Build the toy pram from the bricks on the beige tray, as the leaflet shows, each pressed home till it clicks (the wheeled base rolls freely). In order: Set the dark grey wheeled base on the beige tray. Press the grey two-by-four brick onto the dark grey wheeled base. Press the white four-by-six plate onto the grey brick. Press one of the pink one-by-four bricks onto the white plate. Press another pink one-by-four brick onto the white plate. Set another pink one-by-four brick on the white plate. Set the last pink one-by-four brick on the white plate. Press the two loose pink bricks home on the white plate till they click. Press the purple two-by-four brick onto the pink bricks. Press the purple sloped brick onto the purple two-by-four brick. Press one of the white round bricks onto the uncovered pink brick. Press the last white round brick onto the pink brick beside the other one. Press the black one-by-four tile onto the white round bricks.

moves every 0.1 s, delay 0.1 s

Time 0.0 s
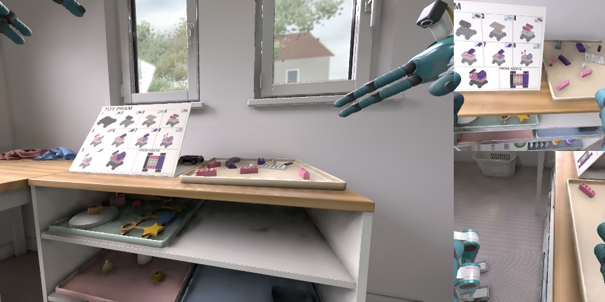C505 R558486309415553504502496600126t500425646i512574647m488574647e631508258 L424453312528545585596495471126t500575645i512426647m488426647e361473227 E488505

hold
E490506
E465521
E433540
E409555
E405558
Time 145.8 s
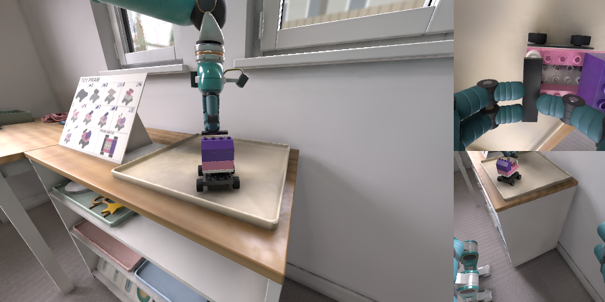C522 R600480231448553568578496563126t500425646i512574647m488574647e606498139 L490525337500600500513500401009t500515630i512488631m488488631e418449329 E538522

L501502500
L501503500
L500503500
hold
hold
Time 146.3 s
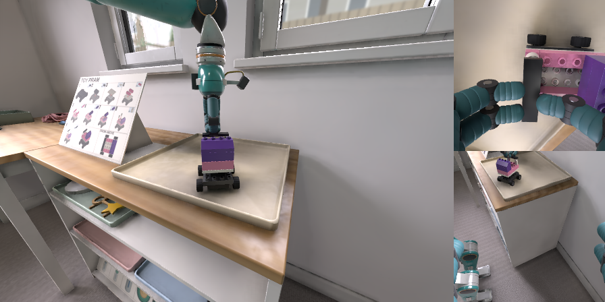C522 R600480231448553567578496563126t500425646i512574647m488574647e606498139 L491526337500600500513500401009t500515630i512488631m488488631e418449329 E538522

hold
L500501500502500500500
L500501499503500500500
L500502499503500501500
L500503500
L500503500
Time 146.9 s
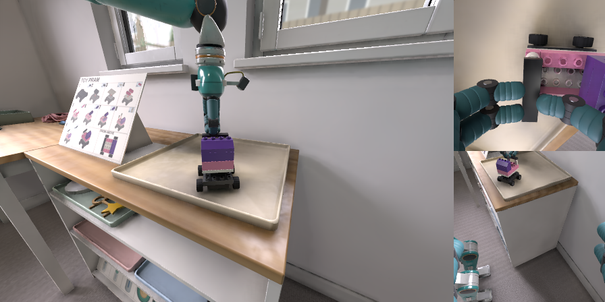C522 R600480231448553568578496563126t500425646i512574647m488574647e606498139 L491526337500600503513503401009t500515630i512488631m488488631e419450329 E538522

L500503500
hold
hold
hold
L500502500501500501500
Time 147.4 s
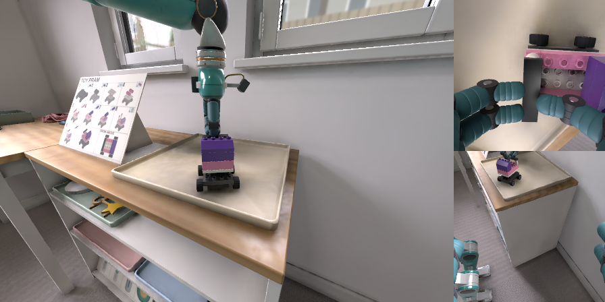C522 R600480231448553568578496563126t500425646i512574647m488574647e606498139 L491527337499600504513504401009t500515630i512488630m488488630e419450329 E538522

L500503500502500502500
L500504499502500502500i500504499m500505498e504497501
L500505499502499502500
L500503500502499501500
L500503500502500500500
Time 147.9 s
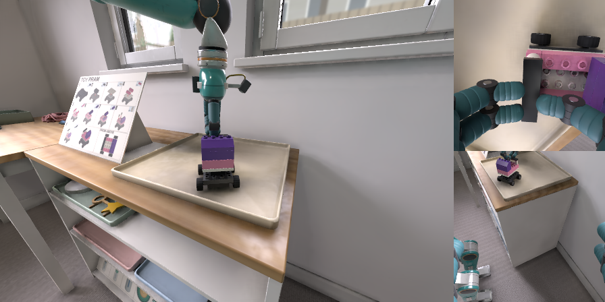C522 R600480231448553567578496563126t500425646i512574647m488574647e606498139 L491527337497600507513507401010t500515629i512488631m488488631e421448330 E538522

hold
hold
hold
L500501500t500495498m500504498
L500500500t500498499i500501499m500502499
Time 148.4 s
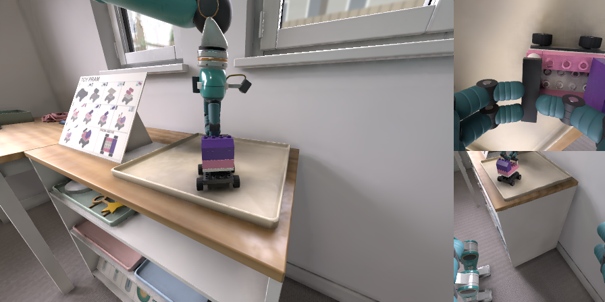C522 R600480231448553568578496563126t500425646i512574647m488574647e606498139 L491527337497600508513509401009t500514629i512488631m488488631e421448330 E538522

L500499500t500501500i500499500m500499500
Lt500502500i500498500m500498500
Lt500504500i500496500m500496500
Lt500503500i500496500m500495500
Lm500497500
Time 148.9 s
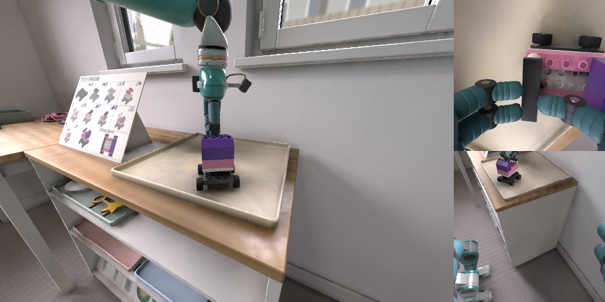C522 R600480231448553568578496563126t500425646i512574647m488574647e606498139 L491527337497600508513509401013t500516629i512486631m488486631e420448330 E538522

hold
hold
Le500507501
Le498513502
Le497518503
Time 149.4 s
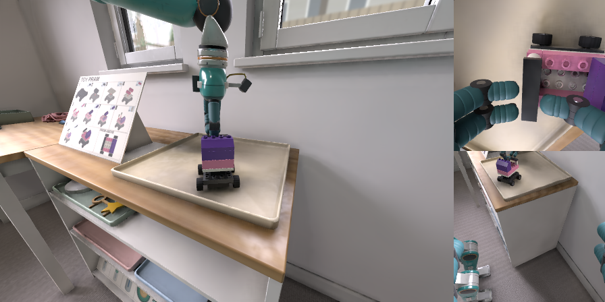C522 R600480231448553568578496563126t500425646i512574647m488574647e606498139 L491527337497600508513509401018t500518629i512483631m488483631e420449330 E538522

Le497517503
Re500502500 L501500500500500500500e497520502
Re500501500 Le497520502
Le497517501
Le498519501
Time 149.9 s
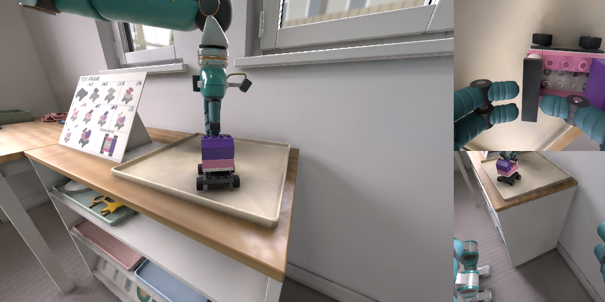C522 R600479231448553568578496563126t500425646i512574647m488574647e606498139 L491527337497600508513509401018t500518629i512483631m488483631e419458331 E538522

Le499520501
Le500521501
Le499522500
Le501524500
Le501526499
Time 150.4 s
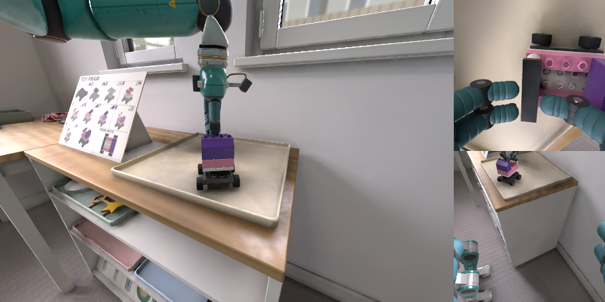C522 R600479231448553568578495563126t500425646i512574647m488574647e606498139 L491527337497600508513509401018t500518629i512483631m488483631e418469331 E538522

Le503528499
Le504528498
Le506531498
Le508532497
L500500500e509531496
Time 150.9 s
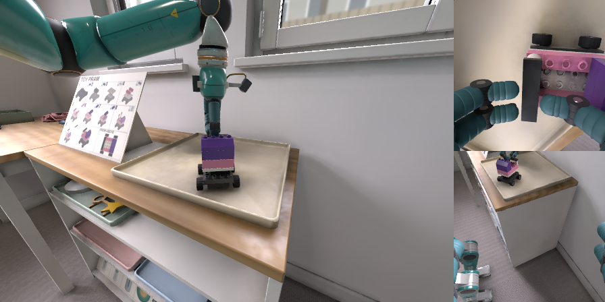C522 R600479231448553568578496563126t500425646i512574647m488574647e606498139 L491527337497600508513508401018t500518629i512483631m488483631e419483330 E538522

L500496500498500500500e505516497
L500492500496500499500e500498500
L500484501495500498500e496484503
L499479500495500497500e494476504
L498473498500500496500e489468502
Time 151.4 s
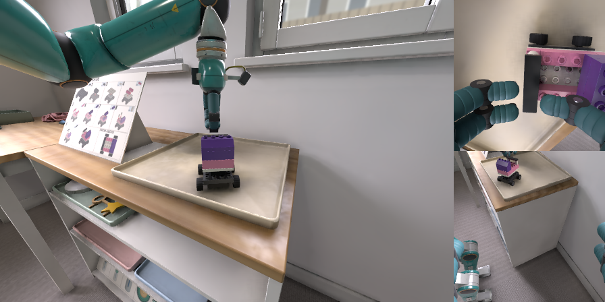C522 R600480231448553567578496563126t500425646i512574647m488574647e606498139 L491522337499600502513502401018t500518629i512483631m488483631e421488330 E538522

L497469494507500495500e485466499
L495467489511500494500
L492469484513500493500
L490472481514500492500
L489477480513500493500
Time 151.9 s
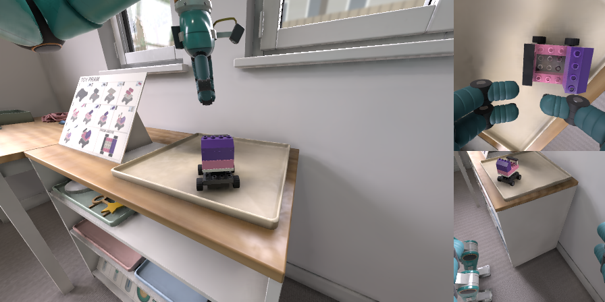C522 R600480231448553567578496563126t500425646i512574647m488574647e606498139 L488506332510598519514517403018t500518629i512483631m488483631e413473329 E538522

L492485485509500495500
L496493492505500497500
L498497497503500498500
L498498498502500499500
L491498501501497498500e482482486
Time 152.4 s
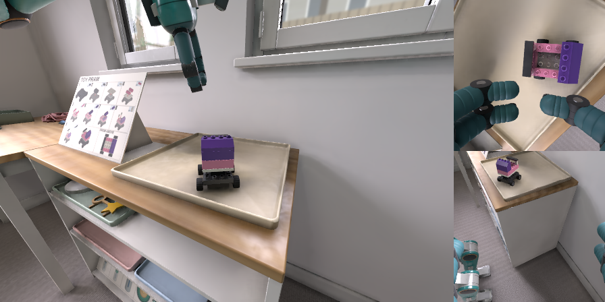C522 R600480231448553568578496563126t500425646i512574647m488574647e606498139 L485500326517593532516529406018t500518629i512483631m488483631e405465324 E538522

L486496503502495497500e471458472
L491495501503497498500e478440468
L504496494503502500500e497433473
L511499491502505500500e508451482
L510502492e509473492
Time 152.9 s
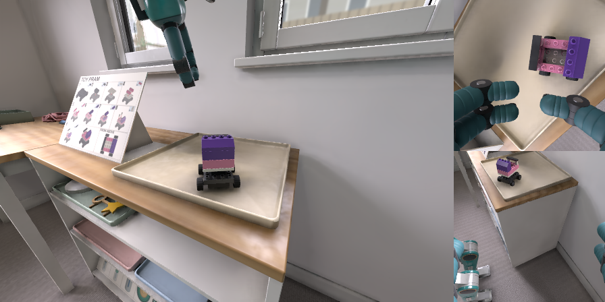C522 R600479231448553568578496563126t500425646i512574647m488574647e606498139 L482498326518591536519533408018t500518629i512483631m488483631e397443313 E538522

L503500497500502500500e503493498
Le499503501
hold
hold
hold
